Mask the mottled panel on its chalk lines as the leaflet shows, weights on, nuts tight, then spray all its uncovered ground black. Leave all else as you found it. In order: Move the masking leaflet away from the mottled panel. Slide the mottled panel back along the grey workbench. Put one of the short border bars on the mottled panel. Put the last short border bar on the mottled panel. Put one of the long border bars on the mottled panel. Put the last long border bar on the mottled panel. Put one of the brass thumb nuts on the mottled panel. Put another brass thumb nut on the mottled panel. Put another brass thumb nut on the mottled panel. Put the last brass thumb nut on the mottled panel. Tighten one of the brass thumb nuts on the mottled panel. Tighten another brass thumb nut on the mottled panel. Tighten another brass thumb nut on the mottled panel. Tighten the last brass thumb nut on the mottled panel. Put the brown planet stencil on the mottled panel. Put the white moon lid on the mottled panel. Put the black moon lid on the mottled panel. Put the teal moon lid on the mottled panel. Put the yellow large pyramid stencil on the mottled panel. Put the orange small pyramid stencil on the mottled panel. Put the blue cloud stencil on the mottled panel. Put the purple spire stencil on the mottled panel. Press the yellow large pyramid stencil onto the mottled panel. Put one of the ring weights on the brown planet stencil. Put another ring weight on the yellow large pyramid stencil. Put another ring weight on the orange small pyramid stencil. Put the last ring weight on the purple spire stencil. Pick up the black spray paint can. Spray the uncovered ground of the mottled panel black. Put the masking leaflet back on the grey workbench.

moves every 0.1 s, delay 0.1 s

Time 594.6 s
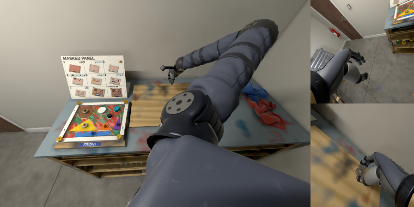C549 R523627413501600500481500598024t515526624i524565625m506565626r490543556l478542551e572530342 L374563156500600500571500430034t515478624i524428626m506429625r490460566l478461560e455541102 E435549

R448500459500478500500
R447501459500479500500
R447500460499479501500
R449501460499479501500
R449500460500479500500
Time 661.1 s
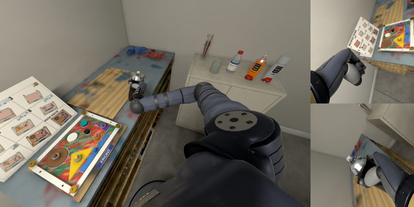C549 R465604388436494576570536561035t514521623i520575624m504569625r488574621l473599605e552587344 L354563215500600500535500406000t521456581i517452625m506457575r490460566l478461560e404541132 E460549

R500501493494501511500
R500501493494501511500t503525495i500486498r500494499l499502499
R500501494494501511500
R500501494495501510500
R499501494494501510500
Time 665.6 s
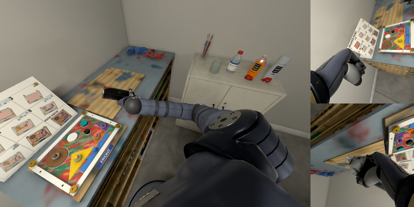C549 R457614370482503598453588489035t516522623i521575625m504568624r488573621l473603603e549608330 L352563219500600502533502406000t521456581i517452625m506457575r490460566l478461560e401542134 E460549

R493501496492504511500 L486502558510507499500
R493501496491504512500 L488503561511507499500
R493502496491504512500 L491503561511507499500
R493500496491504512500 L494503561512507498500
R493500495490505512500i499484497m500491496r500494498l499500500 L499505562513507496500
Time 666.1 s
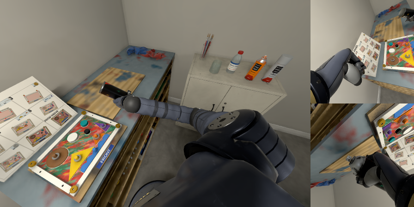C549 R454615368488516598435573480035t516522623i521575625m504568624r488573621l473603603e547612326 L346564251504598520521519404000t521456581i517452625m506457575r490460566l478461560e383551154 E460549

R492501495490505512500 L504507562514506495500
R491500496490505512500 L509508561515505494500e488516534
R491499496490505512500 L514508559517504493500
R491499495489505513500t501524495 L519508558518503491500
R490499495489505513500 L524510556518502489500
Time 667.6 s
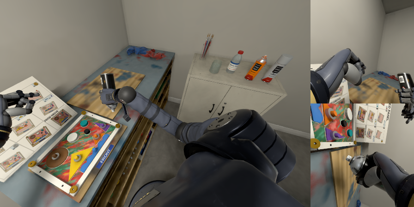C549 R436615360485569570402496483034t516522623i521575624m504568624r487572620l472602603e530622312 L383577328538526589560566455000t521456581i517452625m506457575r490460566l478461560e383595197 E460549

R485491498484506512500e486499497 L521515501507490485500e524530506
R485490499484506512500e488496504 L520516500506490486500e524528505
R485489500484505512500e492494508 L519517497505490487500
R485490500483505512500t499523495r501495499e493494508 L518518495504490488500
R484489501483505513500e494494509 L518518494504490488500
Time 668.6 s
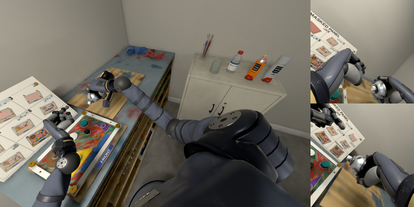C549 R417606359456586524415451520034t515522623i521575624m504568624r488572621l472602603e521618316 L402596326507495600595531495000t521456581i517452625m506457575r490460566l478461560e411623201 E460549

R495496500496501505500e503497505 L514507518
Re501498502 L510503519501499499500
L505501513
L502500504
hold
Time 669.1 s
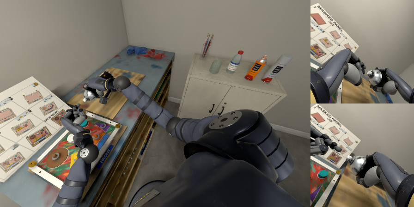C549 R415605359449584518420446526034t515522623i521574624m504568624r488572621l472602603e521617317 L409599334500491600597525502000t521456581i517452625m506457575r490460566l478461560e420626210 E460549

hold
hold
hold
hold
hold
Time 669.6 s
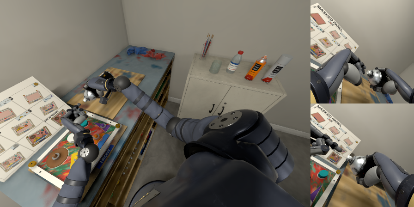C549 R415605359449584518420446526034t515522623i521574624m504568624r488572621l472602603e521617317 L409599334501491600597525502000t521456581i517452625m506457575r490460566l478461560e420626210 E460549

hold
hold
hold
hold
hold
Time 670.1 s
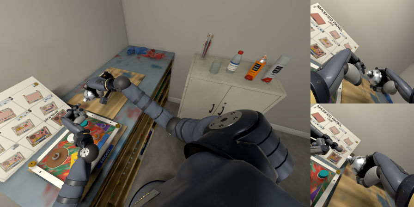C549 R415605359449584518420446526034t515522623i521574624m504568624r488572621l472602603e521617317 L409599334501491600597525502000t521456581i517452625m506457575r490460566l478461560e420626210 E460549

hold
hold
hold
hold
hold
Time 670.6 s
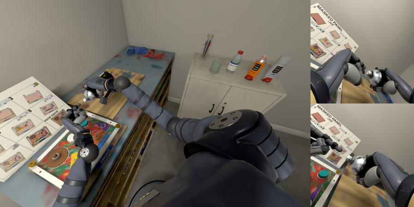C549 R415605359449584518420446526034t515522623i521574624m504568624r488572621l472602603e521617317 L409599334501491600597525502000t521456581i517452625m506457575r490460566l478461560e420626210 E460549

hold
hold
hold
hold
hold
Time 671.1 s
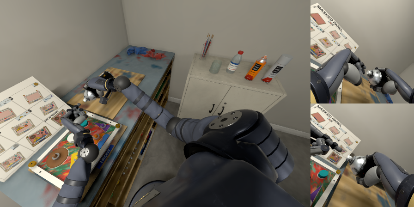C549 R415605359449584518420446526034t515522623i521574624m504568624r488572621l472602603e521617317 L409599334501491600597525502000t521456581i517452625m506457575r490460566l478461560e420626210 E460549

hold
hold
hold
hold
hold
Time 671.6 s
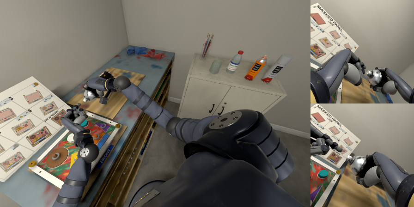C549 R415605359449584518420446526034t515522623i521574624m504568624r488572621l472602603e521617317 L409599334501491600597525502000t521456581i517452625m506457575r490460566l478461560e420626210 E460549

hold
hold
hold
hold
hold
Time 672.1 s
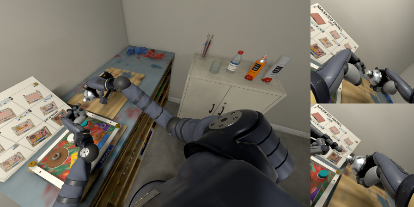C549 R415605359449584518420446526034t515522623i521574624m504568624r488572621l472602603e521617317 L409599334501491600597525502000t521456581i517452625m506457575r490460566l478461560e420626210 E460549

hold
hold
hold
hold
hold
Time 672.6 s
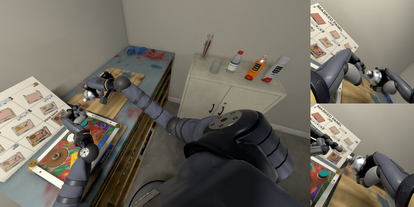C549 R415605359449584518420446526034t515522623i521574624m504568624r488572621l472602603e521617317 L409599334501491600597525502000t521456581i517452625m506457575r490460566l478461560e420626210 E460549

hold
hold
hold
hold
R500498500499500500500 L502500504
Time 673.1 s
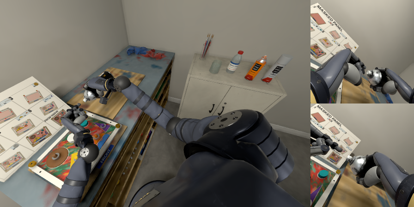C549 R415605359449584518420446526034t515522623i521574624m504568624r488572621l472602603e521617317 L409599334501491600597525502000t521456581i517452625m506457575r490460566l478461560e420626210 E460549

R499498500 L504500508
R498498501498499500500 L505500509
L504500509499499499500
R499498500 L504500511
R500498499 L505500513500500500500
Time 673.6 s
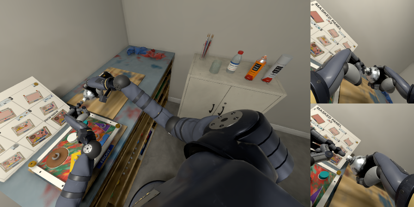C549 R414604359449584515420447527034t515522623i521574624m504568624r488572621l472602603e521617318 L410599338500492600597524502000t521456581i517452625m506457575r490460566l478461560e422626214 E460549

R500498499500500500500 L506499515
L507499517
L507500513
R498498492t506527493m500494498r500497500 L505500508
hold
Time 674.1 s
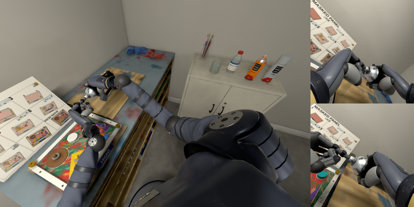C549 R414605361449585515420447529034t510522623i520575624m504567624r488572621l472602603e521616318 L412599343499491600597524503000t521456581i517451625m506457575r490460566l478461560e424626220 E460549

hold
hold
R495498486 L502501501i500502499
R493498481 L500501495
R491497476e499502497 L498500490i500503499
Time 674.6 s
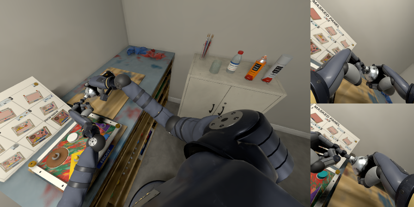C549 R414605361449585515420447529033t511523622i520576624m504567624r488572621l472602603e520617318 L412599343499491600597524503000t521456581i517451625m506457575r490460566l478461560e424626219 E460549

R490496474e501500501 L497500488i500501500
R490497474e498501498 L497501488
R490498474e495503494 L497501489i501504499
R491497474e496502496 L497501489i501505498
R491496474e498500500 L496500488
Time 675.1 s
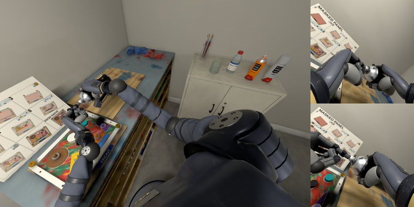C549 R411605352449585515420447529033t511523622i520576624m504567624r488572621l472602603e520617317 L408599334499491600597524503000t521456581i517450625m506457575r490460566l478461560e422627211 E460549

R490497473e497500499 L497501488i500505498
R490497473e496499499 L497501488i500505498
R490497474e497498501 L497501488i501507498
R490497474e495499499 L498501488
R491497474e494500499 L498501489i501506498
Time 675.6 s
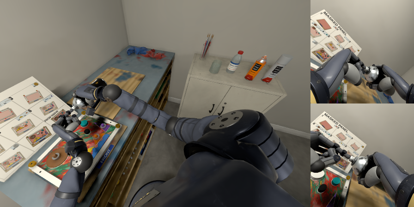C549 R407605343449585515420447528033t511523622i520576624m504567624r488572621l472602603e520617318 L404599324499491600597524503000t521456581i517451625m506457575r490460566l478461560e418626201 E460549

R491497474e494498501 L497501488i501505498
R490496474e493499499 L497501488
R490496474e492498499 L498501488
R491497473e493496502 L498501488i501506498
R491496473e493495504 L497501488
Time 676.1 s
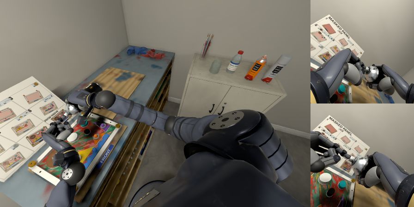C549 R403605334449585515420447528033t511523622i520576624m504567624r488572621l472602603e518616318 L401599315499491600597524503000t521456581i517451625m506457575r490460566l478461560e416625192 E460549

R491497474e492495504 L497501488
R491496474e490497500 L498501488
R491497474e489497499 L498501488i500505498
R491496474e489495500 L497500488
R491496473e488497497 L497501488i500504499
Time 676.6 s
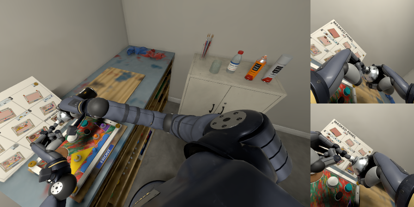C549 R400605324449585515420447528033t511523622i520575624m504567624r488572621l472602603e515613320 L397599306499491600597524503000t521456581i517453624m506457575r490460566l478461560e413622182 E460549

R491496473e486501492 L497501488
R491497474e485503489 L497501487
R491497473e486503488 L497501488
R491497473e486502488 L497501488
R491496473e486502488 L497501488
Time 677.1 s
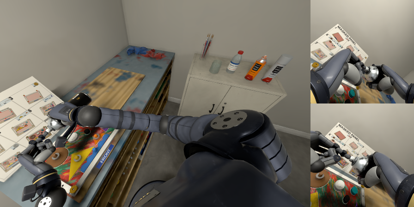C549 R396605315449585515420447528033t511523622i520575624m504567624r488572621l472602603e510614318 L393599297499491600597524503000t521456581i517452625m506457575r490460566l478461560e411617172 E460549

R491497473e486502488 L498501488
R491496473 L497501488
R492496473 L497501488i501506498
R492497473 L497501488e493488487
R491496473 L497501488
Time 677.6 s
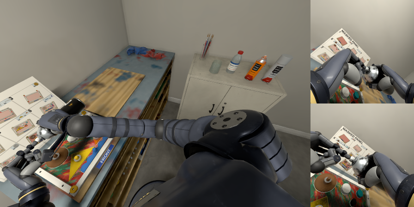C549 R392605305449585515420447528033t511523622i520575624m504567624r488572621l472602603e505615312 L390599287499491600597524503000t521456581i517451625m506457575r490460566l478461560e409611162 E460549

R491496474 L497501488
R492496474 L497501488
R492496473e487495494 L497501488
R492496473e486491501 L497501488
R492496474e485489503 L497501488
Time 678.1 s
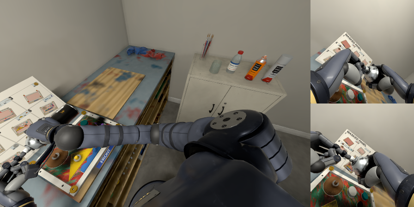C549 R389605296449585515420447528033t510523622i520575624m504567624r488572621l472602603e500615308 L386599278499491600597524503000t521456581i517452625m506457575r490460566l478461560e406603154 E460549

R492496474e484488503 L497501488
R492496474e484487502 L497500488
R492496475e485489500 L498500490
R494496478e486491498 L499501491
R496496484e490495497 L498501490
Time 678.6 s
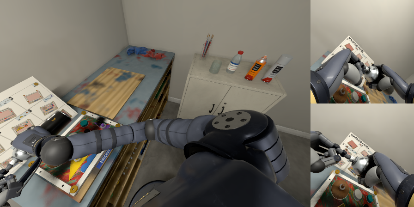C549 R385605287449585515420447528033t510523622i520575624m504567624r488573621l472602603e494609310 L383599269499491600597524503000t521456581i517452625m506457575r490460566l478461560e403593147 E460549

Re494497497 L498500488
L497500486
L496500485
Rt502526493r500497499 L497500490i500499500
Li500498501
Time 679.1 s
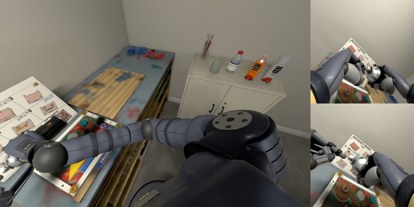C549 R384604283449584515420447527033t514523623i520576624m504567624r488572621l472602603e492608310 L380600261500492600597524502000t521456581i518456623m506457575r490460566l478461560e400582143 E460549

R501499500 L500499500
Rt501525493
Li499498501
hold
hold
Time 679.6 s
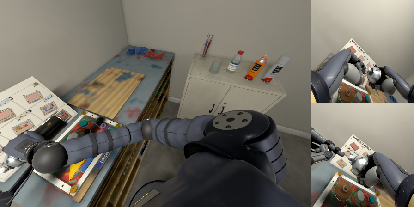C549 R384604283449584515420447527033t513524622i520575624m504567624r488572621l472602603e492608309 L380599260500492600597524502000t521456581i518454624m506457575r490460566l478461560e399581142 E460549

hold
hold
Rt500525493
hold
hold
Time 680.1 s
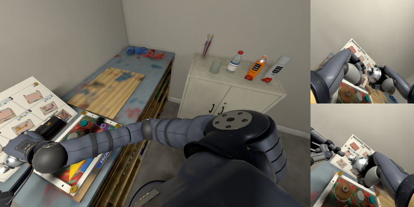C549 R384604283449584515420447527033t512524622i520575624m504567624r488572621l472602603e492608309 L380599260500492600597524502000t521456581i517452624m506457575r490460566l478461560e399581142 E460549

hold
hold
hold
hold
hold
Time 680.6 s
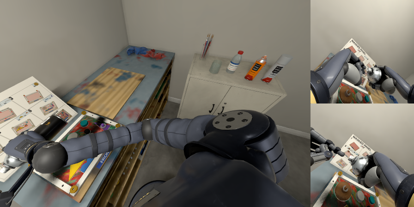C549 R384604283449584515420447527033t511524622i521575624m504567624r488572621l472602603e492608309 L380599260500492600597524502000t521456581i517452624m506457575r490460566l478461560e399581142 E460549

R506499498e502499504 L506500498
R513499495501500500500e504497509 L513500495
R522498491502500500500e507497512 L523499491
R531499488502500499500e511502509 L531498488
R537500485502499499500e515508505 L536499485
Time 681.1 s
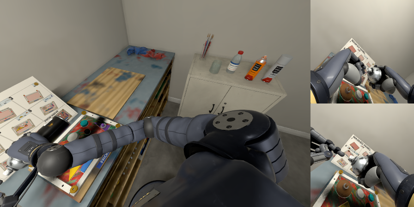C549 R389604281448584516420446527032t511524622i521575624m504567624r488572621l472602603e494607312 L385599258500492600597524502000t521456581i517452624m506457575r490460566l478461560e401580141 E460549

R540500484502499499500e516510502 L539499484
R538499485502500498500e514510500 L538499485
R534500486502500498500e512508499 L533499487
R525500490502499499500e509505500 L524500491
R515500494e506503500 L515500494
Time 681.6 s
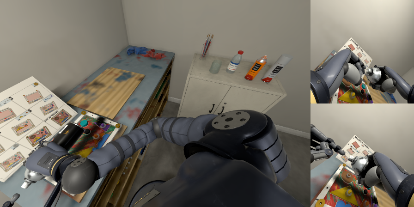C549 R409604273449584518420446525032t511524622i521575624m504567624r488572621l472602603e502612314 L405599250500492600597524502000t521456581i517452624m506457575r490460566l478461560e406580137 E460549

R507500498501500499500e501501500 L507500497501500500500
R502500499
hold
hold
hold
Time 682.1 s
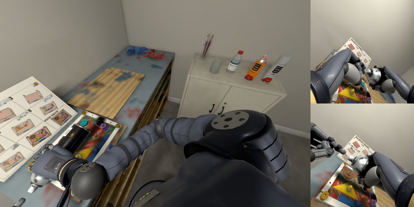C549 R413604272449584519419446524032t511524622i521575624m504567624r488572621l472602603e504613314 L409599249500491600597524503000t521456581i517452624m506457575r490460566l478461560e408581135 E460549

hold
hold
hold
hold
hold
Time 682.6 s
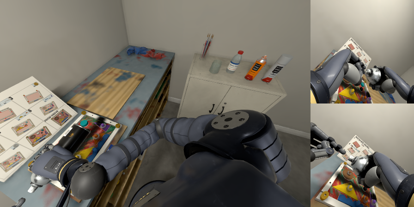C549 R413604272449584519419446524032t511524622i521575624m504567624r488572621l472602603e503613314 L409599249500491600597524502000t521456581i517452624m506457575r490460566l478461560e408581136 E460549

hold
hold
hold
R501499499500502497500t501524494r501496500 L502500502
R502499498499503495500 L503500503
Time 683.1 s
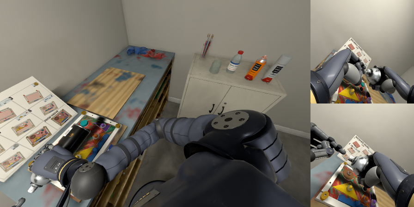C549 R413604272449584519419446524032t511524622i521575624m504567624r488572621l472602603e503613314 L409599249500491600597524502000t521456581i517452624m506457575r490460566l478461560e408581136 E460549

R502499497498503495500 L503500503500501500500
R502499497498503495500 L502500504
L503500508
R501499500 L505500512
R501499500501500499500 L506500514
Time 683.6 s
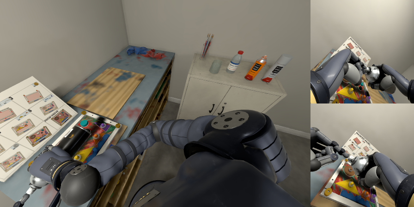C549 R414604271457588518417453529033t511524622i521575624m504567624r488573622l472602603e500613310 L410599252501491600597524502000t521456581i517452624m506457575r490460566l478461560e410585136 E460549

R501499497 L507499516
L505499512
Rt510525494r500495499 L503500508
L502501505499501501500
Li500501500
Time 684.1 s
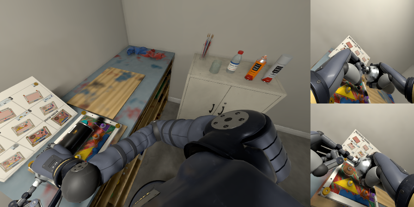C549 R414605272458589519417454531031t507524622i520574624m504566624r488572622l472602603e500613311 L412599256500491600597524502000t521456581i517452625m506457575r490460566l478461560e414591137 E460549

Rt506525494i501486499m500496499
L502500505
R501497497 L503500508
R503497502 L506500514
R505498506t505525494i500485498 L508500519
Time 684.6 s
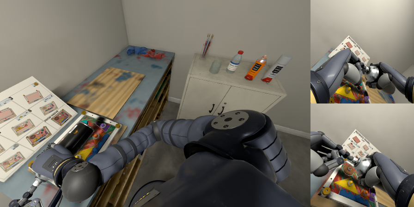C549 R414605273458589518417454531032t510523622i520575624m504566624r488571621l472602603e501613311 L412599256500491600597525502000t521456581i517452625m506457575r490460566l478461560e414592138 E460549

R506498509 L509500522
R507498510t508526494r500496499 L509500522
R507498510 L509501522
R506498510e509496511 L509501522
R506498510e509495512 L509501522
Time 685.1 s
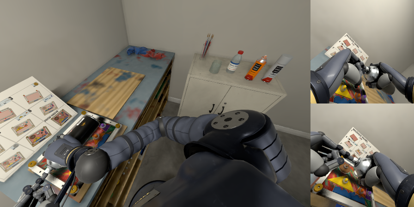C549 R418605281457589518417454531032t510523622i520575624m504566624r488571621l472602603e507613317 L415599265500491600597525503000t521456581i517452624m506457575r490460566l478461560e420603143 E460549

R506497510e509496511 L510500522
R507498510e510497509 L510500522
R507498510e510497509 L509501522
R506498510e510497510 L509501522
R506498510e510496509 L509501522
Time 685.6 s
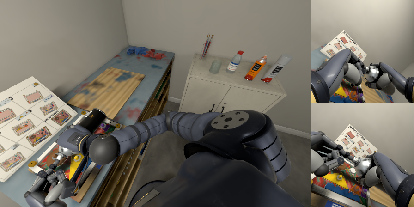C549 R421605291457589518417454531032t510523622i520575624m504566624r488571621l472602603e515611323 L419599274500491600597525503000t521456581i517452624m506457575r490460566l478461560e426613151 E460549

R506498510e511496510 L509501522
R506498510e511495509 L510501522
R506498510e510495508 L510501522i500499500
R506497510e511495508 L510501522
R506498510e511495508 L509501523
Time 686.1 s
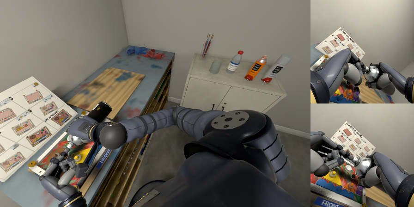C549 R425605300457589518417454531032t510523622i520575624m504565624r488571621l472602603e524609329 L423599284500491600597525503000t521456581i517452625m506457575r490460566l478461560e431621161 E460549

R506498511e512495508 L509501523i500498501
R506498510e512494509 L510501522
R506498510 L510501522
R506498510 L509501522i500501500
R506498509 L509501522
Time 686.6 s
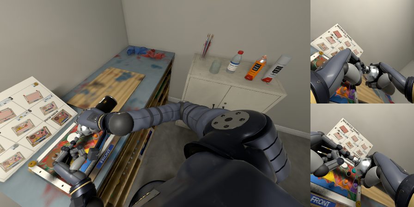C549 R429605310457589518417454531032t511523622i519575624m504565624r488570621l472602603e533605333 L426599293500491600597525503000t521456581i517450625m506457575r490460566l478461560e435627171 E460549

R506498510 L509501522i500502499
R506498510 L509501522
R506498510 L510501523i500503499
R506498510 L510501523
R506498509 L510501522i500501500
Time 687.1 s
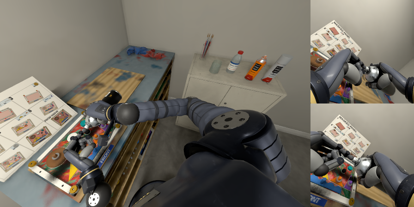C549 R432605319458589518417454531032t511523622i519575624m504565624r488570621l472602603e541602336 L430599302500491600597525503000t521456581i517451625m506457575r490460566l478461560e439630181 E460549

R506498509 L510501522i500502499
R506498510 L509501522e504504523
R506498510t505526493 L509501522i500503499e503503523
R506498510 L510501523i500504499
R506498510 L510501522
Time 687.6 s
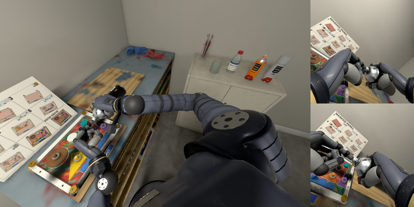C549 R436605328458589518417454530032t510523622i519575624m504565624r488570621l472602603e550597339 L433599312500491600597525503000t521456581i517452625m506457575r490460566l478461560e442632191 E460549

R505498510 L510501522i500502499
R505497509 L509501522
R505497510e510490504 L509501522
R505498510e510490503 L510501522
R505498509e510491503 L510501522i500501500
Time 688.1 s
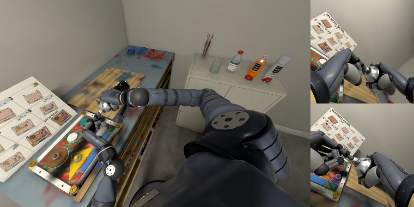C549 R440605338458589518417454530032t509523622i519575624m504565624r488571621l472602603e557592340 L437599321500491600597525503000t521456581i517452624m506457575r490460566l478461560e445633200 E460549

R506498509 L510501522
R506498510 L510501522
R504498508 L509501521i500502499e502497521
R503497506 L508501519e497497520
R502497502 L506500514e497498515
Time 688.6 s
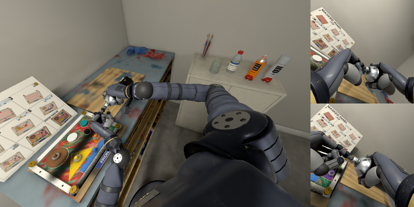C549 R443605347458589518417454531032t510523622i519575624m504565624r488571621l472602603e563587341 L441599330500491600597525502000t521456581i517452624m506457575r490460566l478461560e447633209 E460549

hold
Li500501500
hold
hold
hold
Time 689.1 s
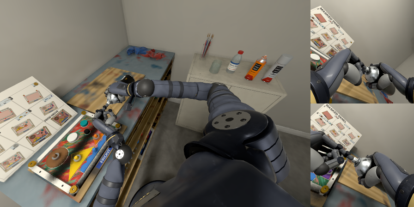C549 R444605349458589518417454530032t510523622i519575624m504565624r488571621l472602603e565585342 L442599333500491600597525502000t521456581i517453624m506457575r490460566l478461560e446632212 E460549

R486498497 L491501511
R477498500 L482501514
R479498493t507525494 L484502508
R487498484 L492502498
R492497477 L497500491
